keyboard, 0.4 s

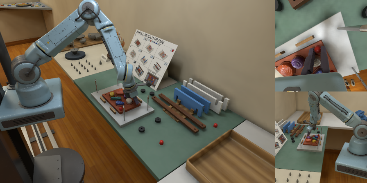R -5 604 832, 29 95 11, 35 0 -94, 16. Base. Camera 657, 0 55 84, 100 0 0

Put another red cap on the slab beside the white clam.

> r1 z15
